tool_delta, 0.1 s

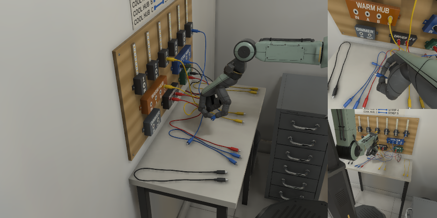R 142 687 1014, 3 89 -45, -79 30 53, 0, tips 23 44 128, 27 67 131, 8 54 76, -14 52 67. Base. Camera 780, -3 53 85, 100 6 0

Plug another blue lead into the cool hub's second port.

R470507453496505534500t502520488i502481487m500500500r500500500 B500500500
